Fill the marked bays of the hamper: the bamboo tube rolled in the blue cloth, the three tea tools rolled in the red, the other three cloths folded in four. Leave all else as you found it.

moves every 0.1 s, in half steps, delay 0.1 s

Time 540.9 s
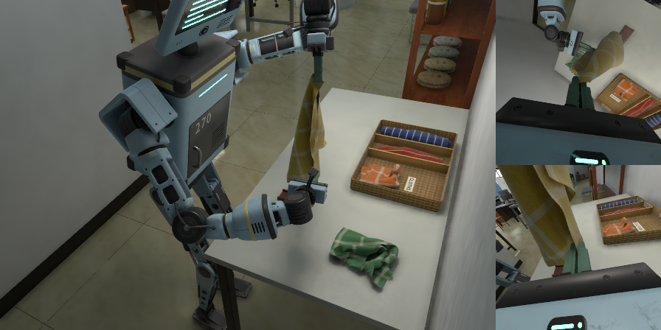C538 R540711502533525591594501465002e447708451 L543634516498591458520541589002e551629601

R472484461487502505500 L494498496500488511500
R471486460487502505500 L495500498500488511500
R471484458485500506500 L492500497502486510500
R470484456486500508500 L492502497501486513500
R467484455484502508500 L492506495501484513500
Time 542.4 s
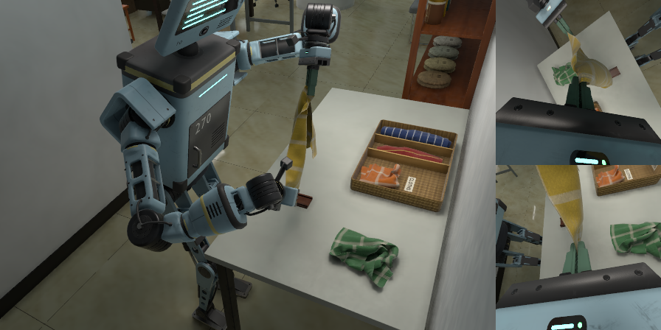C538 R514698465527570566592503460002e427686426 L536644512484588456463536586002e553636601

R469488458479500508500 L492536495502482516500
R470488460479502508500 L492538495502482516500
R470488462479502508500 L492540495499480515500
R469490465480502510500 L490542495501480514500
R472492466480502510500 L490542495501482514500
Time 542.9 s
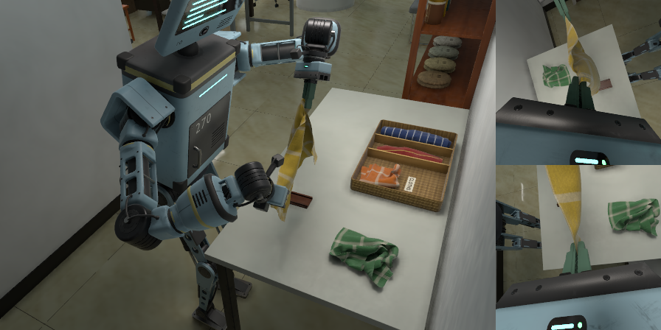C538 R506695455522583551591502458002e423678422 L534654511479586454444528578002e554644603

R475492469479502508500 L492544495501482514500
R477494473481502507500 L492544497501482514500
R477494475482502509500 L492544497501484514500
R479494478484502508500 L492544497501484513500
R481496479483502507500 L492544497501484513500e499524515
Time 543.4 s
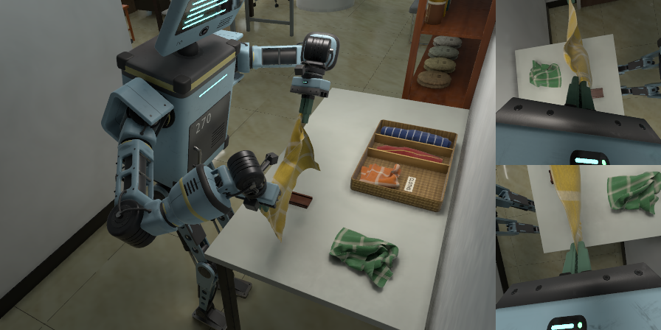C538 R499693448516592536590502456002e421673421 L532666510476584452429519568002e554652606

R482496481483502507500 L492544497501484513500
R483496483485500506500e495480493 L494540496500486511500
R486498486488500507500e495478493 L494542496500488511500
R489498487488502507500e496480495 L492538497500488511500
R487496490487502505500e496480495 L494534496499488509500
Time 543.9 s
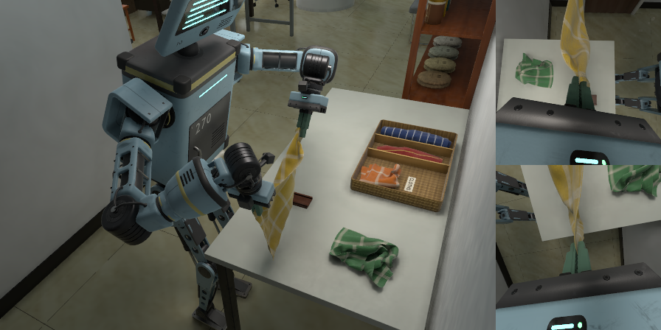C538 R495692443511597523589501455002e420668419 L530677508474581448419511558002e554659609

R488500492487502505500e496484495 L495538498502488510500
R488500492489502504500e497484497 L495538498501488508500
R491498493489502504500e497482497 L495532498501490508500
R491500493490500506500e499484498 L495534498501490508500
R492500495490500506500e501486497 L497536497501490508500
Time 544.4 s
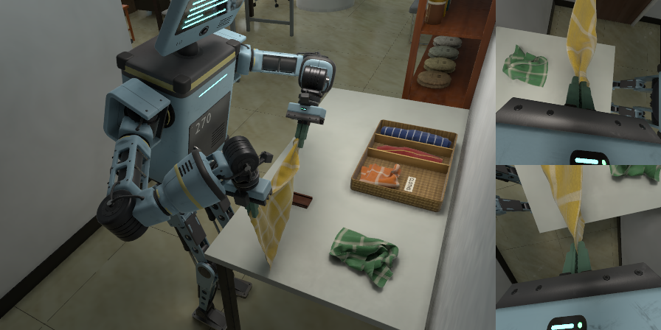C538 R492692441506599512589500454002e419664418 L528687508472580447413503550002e553665611

R494498496491502504500e501488497 L497530497500490506500
L497520499
R497500499498500501500 L498504501
hold
R500500500
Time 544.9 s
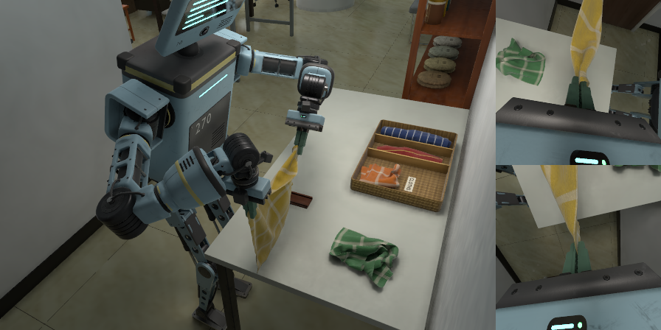C538 R491692441504600508589500454002e419662418 L527691508473579445411501546002e553667612

L500500500501500502500
hold
hold
hold
hold
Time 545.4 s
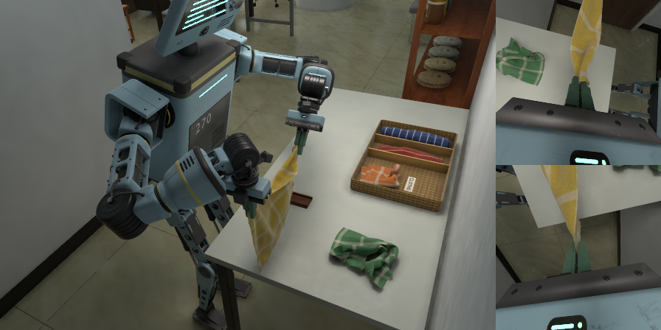C538 R491692441504600508589500454002e419662418 L527691508472579446411500546002e553668611

hold
hold
hold
hold
hold
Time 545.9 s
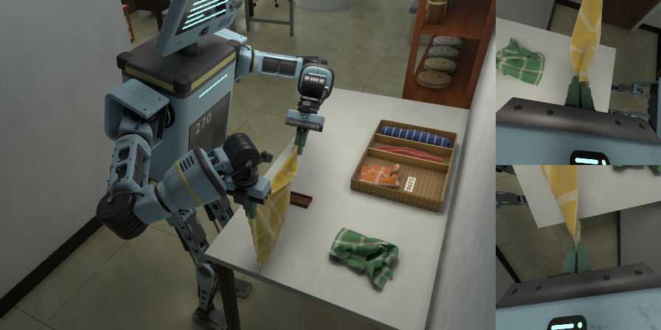C538 R491692441504600508589500454002e419662418 L527691508472579446411500546002e553668611

hold
R499508496 L499512498
R498514494 L499524496
R495518493 L498530494
R495516493 L497526493
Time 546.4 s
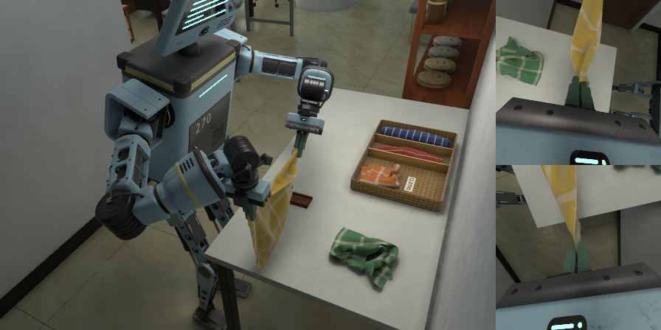C538 R491694440504600508589500454002e418663418 L527695507472579446411500546002e552670611

R497516493 L496526495
R498516494 L496528495
R498516494 L498528494
R498516494 L498526494
R497516493 L498528494
